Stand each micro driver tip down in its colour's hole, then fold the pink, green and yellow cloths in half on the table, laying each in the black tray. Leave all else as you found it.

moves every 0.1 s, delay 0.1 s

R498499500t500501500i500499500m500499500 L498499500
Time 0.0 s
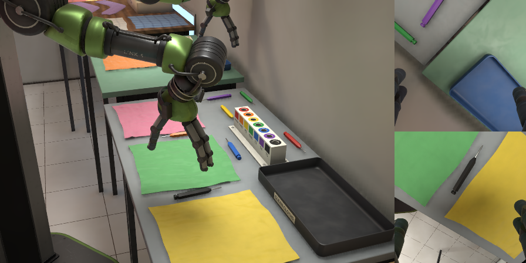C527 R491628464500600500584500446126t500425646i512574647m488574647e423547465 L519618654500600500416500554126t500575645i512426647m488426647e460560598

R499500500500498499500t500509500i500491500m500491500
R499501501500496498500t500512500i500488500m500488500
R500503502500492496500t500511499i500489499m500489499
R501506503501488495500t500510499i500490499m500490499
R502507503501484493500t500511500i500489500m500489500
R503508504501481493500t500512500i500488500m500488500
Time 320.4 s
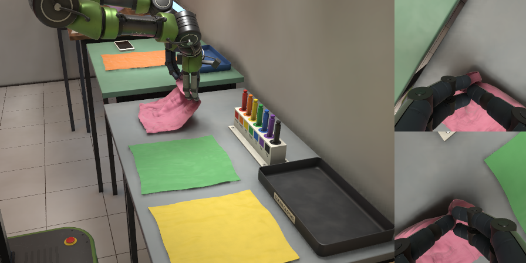C527 R497636564500600500477500403000t500484644i512499645m488498644e418556511 L483636612500600500573500432000t500517643i512504645m488506643e389555609

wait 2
R497500499 L497500499
R494500498 L494500498
R490501497 L490501496
R486502496 L487501495
R483503495 L484503495
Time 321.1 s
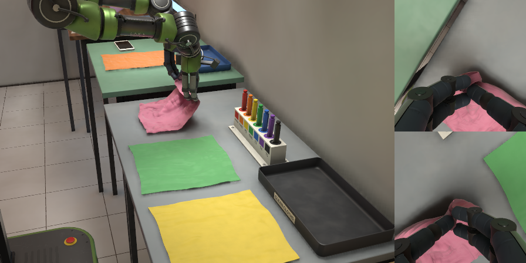C527 R496637563500600500477500403000t500484644i512499645m488498644e415556510 L482637611500600500573500432000t500517643i512504645m488506643e386556608

R481504495 L482504495
R481505494 L481505494
R481506494 L481506494
R481507494 L481507494
R481507495 L482507494
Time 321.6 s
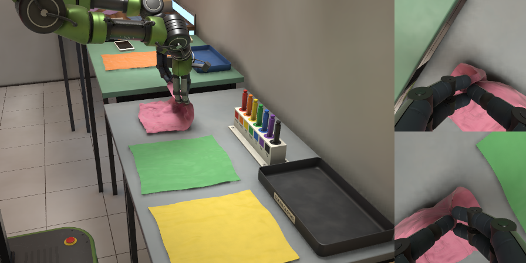C527 R489639561500600500477500403000t500484644i512499645m488498644e409559508 L475639609500600500573500432000t500517643i512504645m488506643e379558607

R481508495 L482508494
R481508495 L482508494
R481508494 L482508495
R481508494 L482509495500500501500
R482509494499500500500 L482509494
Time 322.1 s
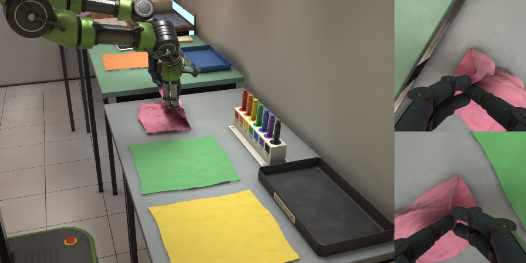C527 R482642559500600500477500403000t500484644i512499645m488498644e403560505 L468642607500600500573500432000t500517643i512504645m488506643e373560605

R482510495 L483510494
R483510495 L483510494
R482510495 L483510495
R482510495 L483510495
R482510495 L483511495
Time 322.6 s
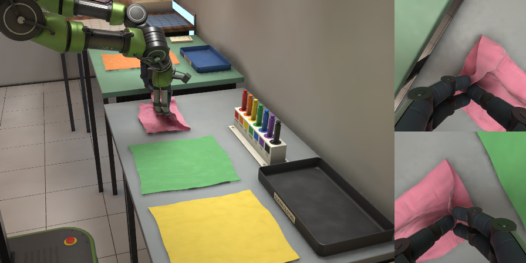C527 R475646557500600499477499403000t500484644i512499645m488498644e398561503 L462646605499600500573501432000t500517643i512504645m488506643e368561604

R482511494 L483511494
R483511494 L483511494
R483511494 L483511495
R483511495 L484510495
R484510496 L484510495
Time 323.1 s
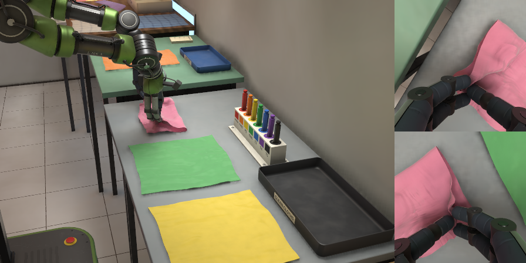C527 R468651555500600499477499403000t500484644i512499645m488498644e393561500 L455651603499600500573500432000t500517643i512504645m488506643e363561604

R485510496 L486509496
R488508496 L488508497
R491506497 L490506497
R494503498
hold
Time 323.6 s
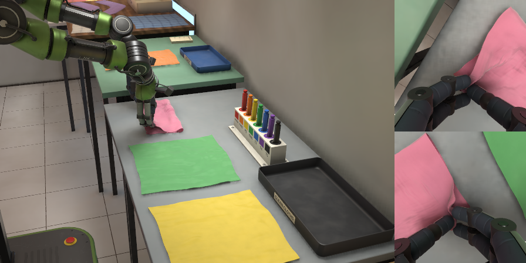C527 R463654554500600499477499403000t500484644i512499645m488498644e391562499 L450654601499600500573501432000t500517643i512504645m488506643e360562603

hold
hold
R499501498 L499501501t500493498i500505497
R499502497t500503499i500503500m500503500 L498502501t500497500i500497500m500493502
R498503497t500494501i500518502m500519502 L497502502t500506501i500481502m500483503
R498502497t500488502i500526502m500528502 L497502502t500512502i500477502m500470504
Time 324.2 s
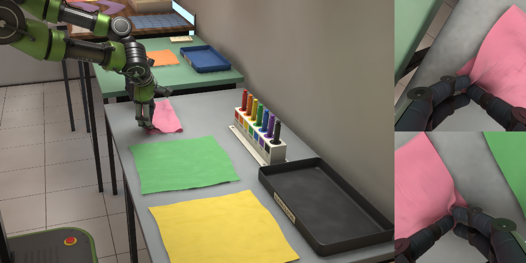C527 R463655553500600499477499403000t500484644i512501645m488500645e390562499 L450655601499600500573501432000t500516643i512502645m488503643e360562603

R498501496t500487502i500523502m500525502 L496501502t500513502i500474501m500476502
R499500496i500516501 L497501502i500482500m500481501
R499500496i500508500m500507500 L497500502i500489500
R499500497 L497500502
R498500497 L496499502
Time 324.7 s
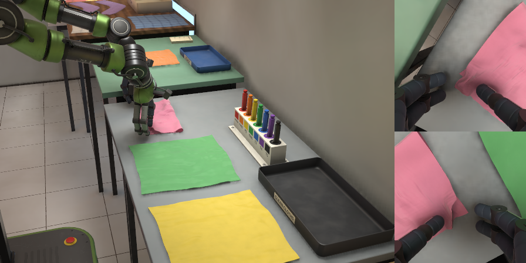C527 R462656552500600499477499403039t500471646i512527647m488527647e390562498 L449656602499600500573500432039t500529645i512473646m488473647e359562603

R499499497 L497499502
R499498498 L498498502
R500496499 L499496501
R501493500 L500493501
R502490500 L501490501
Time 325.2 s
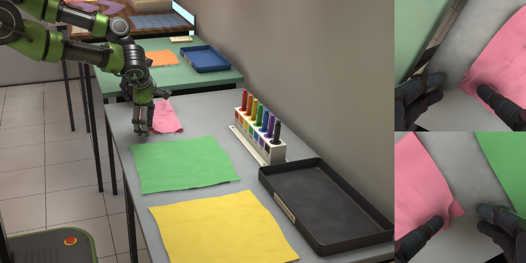C527 R462655551500600499477499403040t500471646i512528647m488528647e389562498 L448655603499600500573500432040t500529645i512472646m488472647e359562603

R503487500 L503488501
R504485501 L504486501
R504485501 L504485501
R504485501 L504485501
L502489501
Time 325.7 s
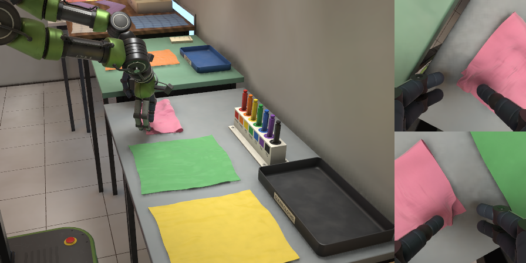C527 R464650551500600499477499403040t500471646i512528647m488528647e389562498 L450650604499600500573500432040t500529645i512472646m488472647e358562603

R501494500
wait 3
R499499500
hold
R499498500e500505500 L499499499e498505500
Re498509499 Le497509499
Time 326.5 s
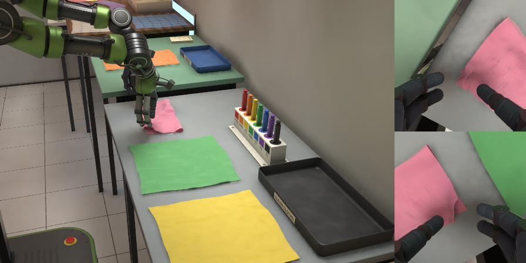C527 R465648552500600499477499403040t500471646i512528647m488528647e388562498 L450648604499600500573500432040t500529645i512472646m488472647e358562603

Re497513498 Le495513499
Re496516498 Le495516499
Re496519498 L500498500e495519499
Re496522498 Le494522499
Re496524498 Le494524499
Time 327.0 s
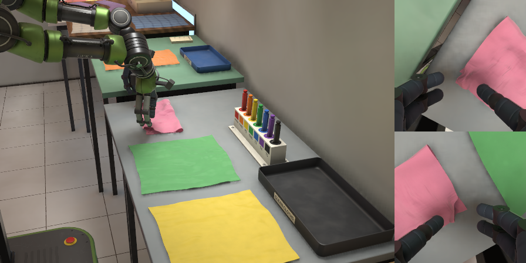C527 R465648552500600499477499403040t500471646i512528647m488528647e386568497 L450648604499600500573500432040t500529645i512472646m488472647e356568603

Re496526498 Le494526499
Re496527498 Le494527499
Re496528498 Le495528499
Re497528499 Le496528499
Re498528499 Le497528499
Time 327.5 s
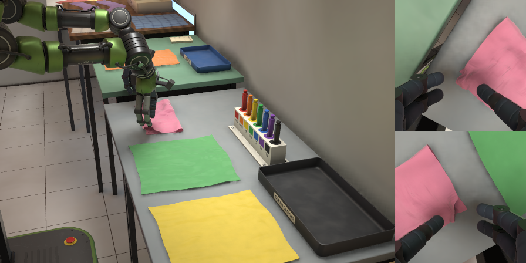C527 R465648552500600499477499403040t500471646i512528647m488528647e384579496 L450648604500600500573500432040t500529645i512472646m488472647e353579602

Re499528499 Le497528500
Re499528500 L499500500e498528500
Re500528500 Le499528500
Re501528500 Le499528500
Re501528501 Le500528500
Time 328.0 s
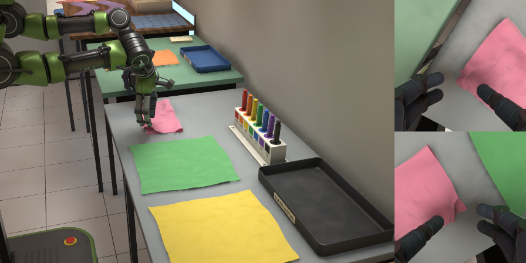C527 R465648552500600499477499403040t500471646i512528647m488528647e384590495 L450648604500600500573500432040t500529645i512472646m488472647e352590602

R499500500e502526501 Le501525500
Re502522501 Le501522500
Re502518501 L499500500e501517500
Re502514501 Le501514500
hold
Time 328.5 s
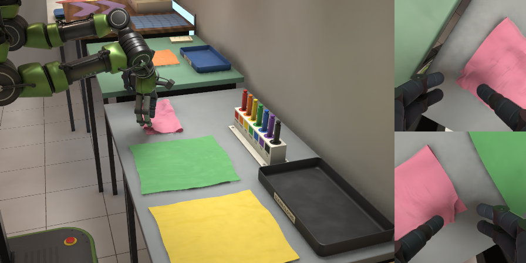C527 R465648552500600499477499403040t500471646i512528647m488528647e384599495 L450648604499600500573500432040t500529645i512472646m488472647e353599602

hold
hold
hold
R501500500500497500500 L501500499500503500500
R503500501500494500500 L504499500500506500500
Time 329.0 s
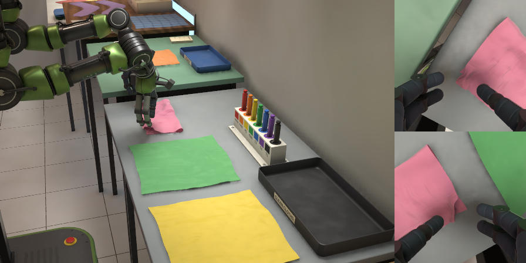C527 R465648552500600499478499403040t500471646i512528647m488528647e384600495 L450648604499600500573500432040t500529645i512472646m488472647e353600602

R507499502500490500500 L507499500500510500500
R509498504501487500500 L510498501500513500500
R511498504500484500500 L512498501500516500500
R512498505500482500500 L513498501500518499500
R513498505500481500500 L514498501500519499500
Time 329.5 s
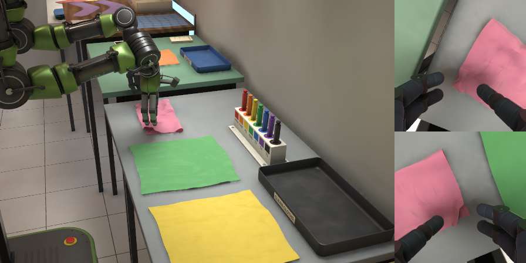C527 R468647553500600499495499400040t500471646i512528647m488528647e390600498 L454647604499600500560501420040t500529645i512472646m488472647e359600603

R513498506501480500500 L514498502500520500500
R514499505500480500500 L514499502500520500500
R514499505500480501500 L515499502500520500500
R514499505500480500500 L515499501500520500500
R513500506500480500500 L515499501500520500500
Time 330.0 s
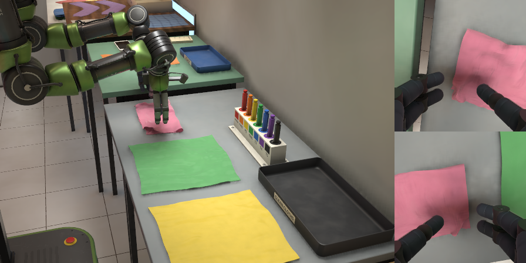C527 R474647555500600500523500403040t500471646i512528647m488528647e400599503 L460647605500600500535500407040t500529645i512472646m488472647e370598605

R513500506500480500500 L515500501500520500500
R513501506500480500500 L514501501500520500500
R514501505501480500500 L514501501500520500500
R513502505500480500500 L514502501500520500500
R513502505500480501500 L515502501500520500500
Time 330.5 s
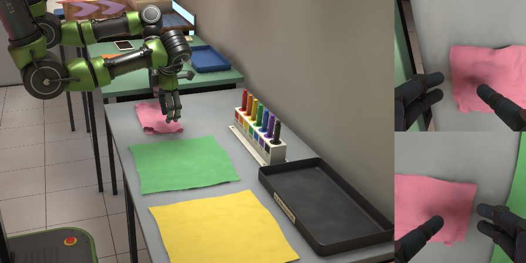C527 R480648558500600500549500413040t500471646i512528647m488528647e409597507 L467648606500600501508501400040t500529645i512472646m488472647e380596607

R513502505500480500500 L515502501500520500500
R513502505500481500500 L514502501500519500500
R511502505500482500500 L512502501500517500500
R509502504500486500500 L510502501500514500500
R507501503500489500500 L507502501500511500500
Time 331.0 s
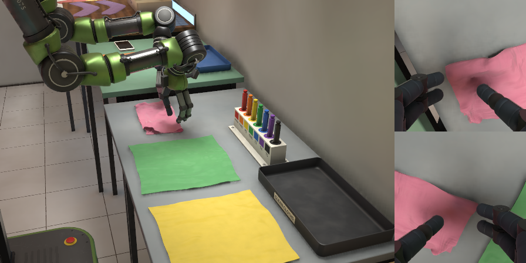C527 R485649560500600500569500428040t500471646i512528647m488528647e418593511 L472649606500600501483501401040t500529645i512472646m488472647e390593608

R504501501500493500500
hold
L500499500
R499499500
hold
hold
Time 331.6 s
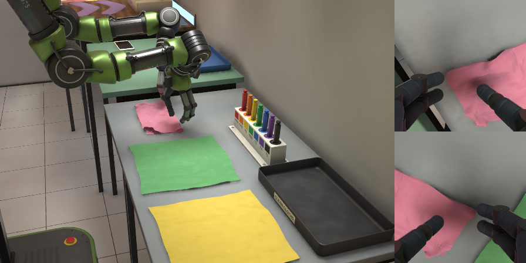C527 R486649560500600500574500432040t500471646i512528647m488528647e420592512 L473649606500600501478501403040t500529645i512472646m488472647e392592609

R499501499 L499502500
R498503499 L499504500499500500500
R497507498501500501500 L499507501
R496510498 L499510501
R496512497 L500511501498500500500
R496512498501501501500 L500512501
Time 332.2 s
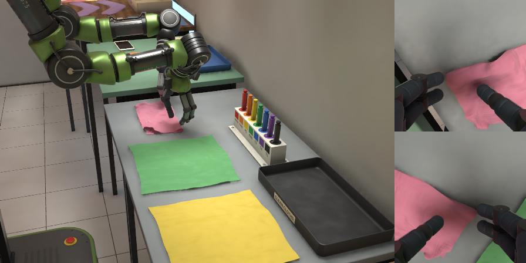C527 R486652560499600501574501432040t500471646i512528647m488528647e420593512 L474652607500600500478500403040t500529645i512472646m488472647e392591609

R497510498 L500510501
R498508499 L499508501
R499505499 L499505500
hold
hold
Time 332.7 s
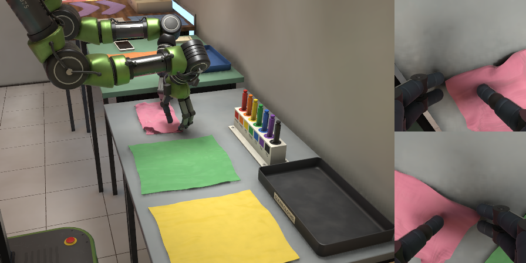C527 R485655559498600501573502432040t500471646i512528647m488528647e420593511 L474656607500600498478498403040t500529645i512472646m488472647e393591610

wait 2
R499500500
R499501500 L499501500
R499502500 L499502500
R499503500 L499503500
R499503500 L499503500
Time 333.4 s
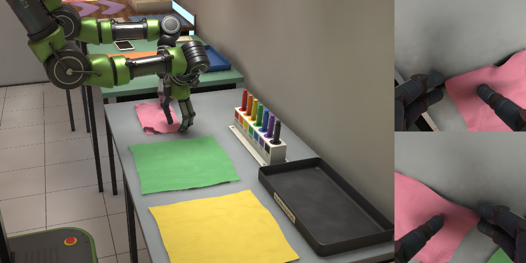C527 R485656559498600501573502432040t500471646i512528647m488528647e420593511 L474657607499600498477498403040t500529645i512472646m488472647e393591610

R499504500
R499503499 L500502499
R499503499 L500502499
R499503500 L500503499
R498504501 L499503498
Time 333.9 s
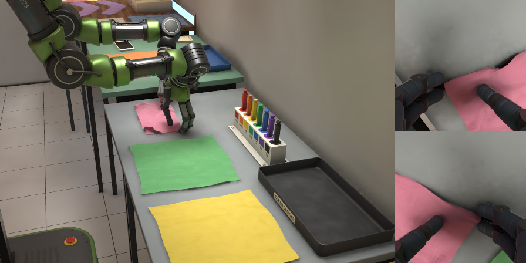C527 R485657559498600502573502432040t500471646i512528647m488528647e420593511 L474657607500600498477498403040t500529645i512472646m488472646e393591610

R498504502 L500503498
R498503502 L500503497499500500500
R498502503i500499500 L500502497
L500502496
R498502504i500498500 L500502496t500501501
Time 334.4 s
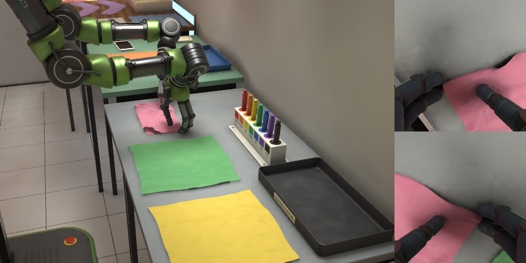C527 R485657560499600501573502432040t500472645i512529647m488529647e420593512 L474658606500600498478498403041t500529645i512471646m488470646e394591609

R498502504m500498500 L500502496m500502501
Ri500497500 L500502497i500501501m500503501
Rt500498500
Rm500498500 Lm500505500
Ri500497500m500498500 Lt500501500
Rt500498501
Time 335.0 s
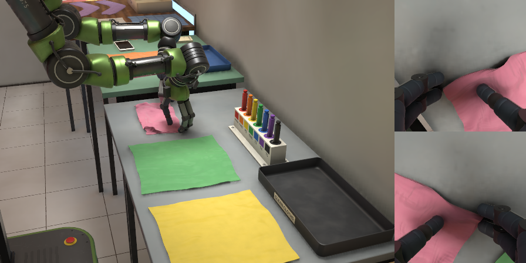C527 R485657561499600501573502432041t500471645i512529647m488528647e420593512 L474657605500600498478498403041t500529646i512472647m488470647e394591609

Ri500496500m500498500 Lt500501500i500500499m500505500
Rt500503501i500495500m500495500 Lt500496500i500505500m500507500
Rt500505500i500494500m500495500 Lt500495500i500506500
Rt500505500m500495500 L499502498t500494500
Rt500506500i500495500m500495500 Lt500494500i500506500
Ri500495500m500495500 Lt500494500i500506500m500507499
Rt500506500i500495500m500495500 Lt500494500i500506500
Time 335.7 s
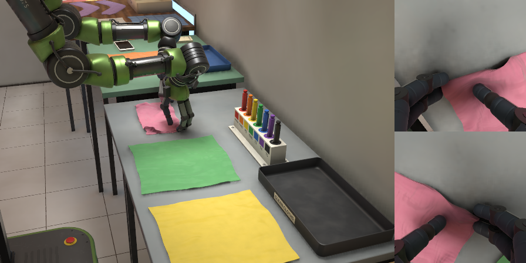C527 R484657561498600502573502432030t500475646i512523647m488521647e420593512 L474657605500600498478498403030t500522646i512479647m488471647e394591609

Rt500501500i500495500m500495500 Lt500494500i500506500
Ri500495500m500495500 Lt500494500i500506500m500506500
Ri500495500m500495500 Lt500494500i500506500m500505500
Ri500495500m500495500 Lt500494500i500506500m500505500
Ri500494500m500495500 Lt500494500i500506500m500505500
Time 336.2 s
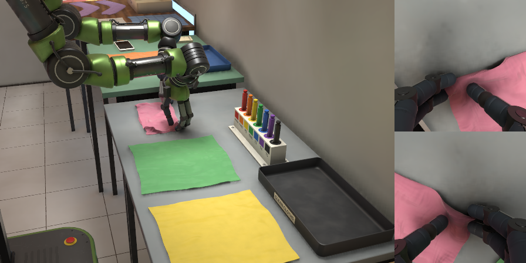C527 R485657561498600502573503432022t500476646i512516647m488514647e420593512 L474657605500600497477497403014t500515646i512488647m488480647e394591609

Ri500494500m500495500 Lt500499500i500506500m500505500
Ri500494500m500495500 Li500506500m500505500
R499503500i500494500m500495500 L498503501i500506500m500506500
Ri500494500m500495500 Li500506500m500506500
Ri500494500m500494500 Lm500506500
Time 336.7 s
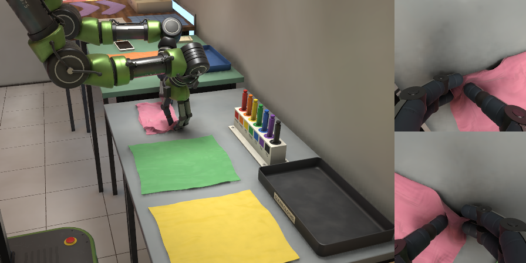C527 R485657561498600502573503432015t500476646i512509647m488508647e420592512 L474657605500600497477497403005t500513646i512496648m488486647e394591609

R499502500i500493500m500494500 Li500504499m500507500
Ri500493499m500495500 Lm500507499
Rt500504499i500495498m500497499 Lm500508499
Rt500510497i500492496m500494497 L498502499m500508499
R498502500t500514496i500491495m500490495 Lm500508498
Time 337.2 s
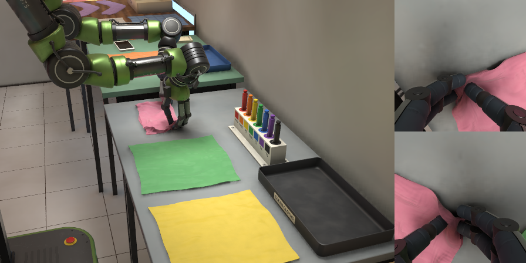C527 R485657561498600502573502432008t500477645i512502647m488502647e420593512 L475657605500600497477498403003t500514646i512499647m488491648e394591609

Rt500513496i500492496m500490495 L498503499500500500500m500509498
Lt500493498i500504498m500508497
R499502499t500509497m500491496 Lt500488495i500508496m500511495
Lt500484493i500511494m500513493
L498502499m500513494
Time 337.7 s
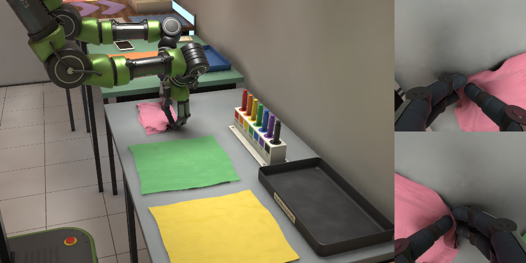C527 R484658561498600502573502432000t500483644i512499645m488499646e420593512 L475657605500600498477498403000t500511645i512499647m488496646e394591609

R499503500i500493497
Lt500488495m500509496
R499502500 L498503499
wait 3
R499501499 L498501499
R499499499500500499500 L498500499500500500500
R499497499500500498500 L498497499501500500500
R499494499500500497500t500510497 L498495499501500499500
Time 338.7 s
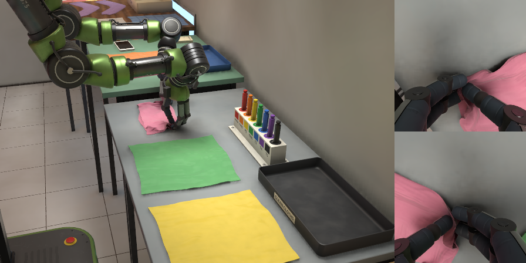C527 R485658561499600502573502432000t500483644i512498645m488499646e420593512 L474657605500600498478498403000t500511645i512500646m488496646e393591609

R498491499500500497500 L498492499502500498500
R498490499500500496500 L498490499
R498489499 L498490500502500498500
R499490499500500497500i500493497m500491495 L498491500502500498500
R500491499500500497500 L499493501502500498500
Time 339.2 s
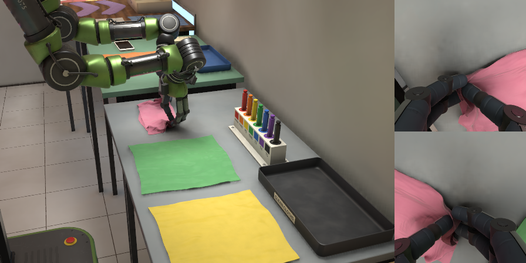C527 R484654561503600502573499432000t500484644i512499645m488499646e417594511 L474654605503600500478501403000t500510645i512500646m488496646e391592608

R500494499 L499494500
R499496499 L499496500
hold
hold
hold
R499497500501500499500 L499497500500500498500
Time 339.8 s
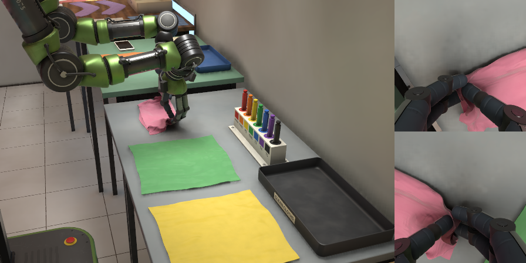C527 R484653560505600501573497432000t500484644i512499645m488499646e416594511 L474653605504600501478502403000t500510645i512500646m488496646e390592608

R499494500501500497500 L499494500501500497500
R498490499502500495500 L498490500502500495500
R498486499502500493500 L497487499502500493500
R498483499503500492500 L497484499502499491500
R498481499503501491500 L497481499503499490500
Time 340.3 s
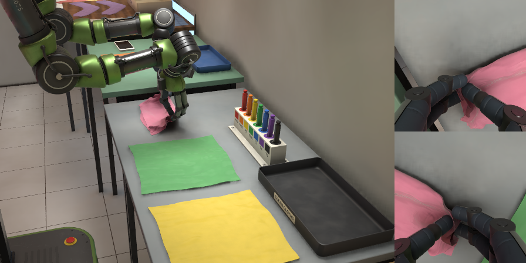C527 R484649560511599504573494432000t500484644i512499645m488499646e412596509 L474649605511599503478506403000t500510645i512500646m488496646e386594607

R498480499503501490500 L497480499503499490500
R499479499503501490500 L498479500503499490500
R500479500503501489500 L498479500503499490500
R500479500503500490500 L499479500503500489500
R500479500504500490500 L499479500503500489500
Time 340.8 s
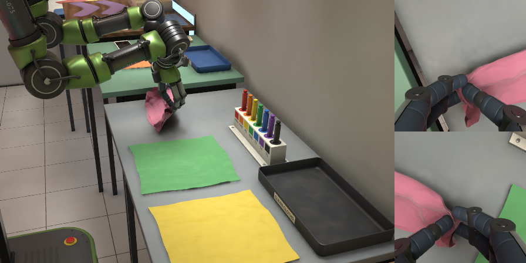C527 R485641560525596508571487430000t500484644i512499645m488499646e406597506 L474641606525597508481513403000t500510645i512500646m488496646e378596606

R500478500504500490500 L499479500503499489500
R501478500504501489500 L500478500503499489500
R502478500503501489500 L500478500503499490500
R503479501503501490500 L501478501503499490500
R504478501503501490500 L501479501503500489500
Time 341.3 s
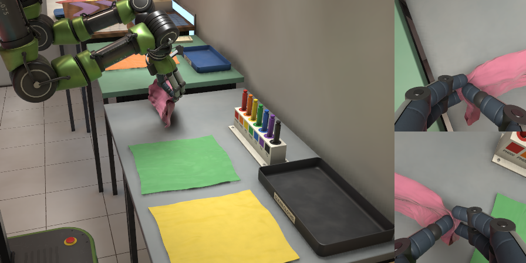C527 R486632561539591512568481429000t500484644i512499645m488499646e401598504 L474632606538592512484519403000t500510645i512500646m488496646e372598605

R504478501503501490500 L501479501503500489500
R504478501503500490500 L501479501503499489500
R504479501503500490500 L501479501503499490500
R504481501503500491500 L501481501503499491500
R503484501503501492500 L502483500502500492500
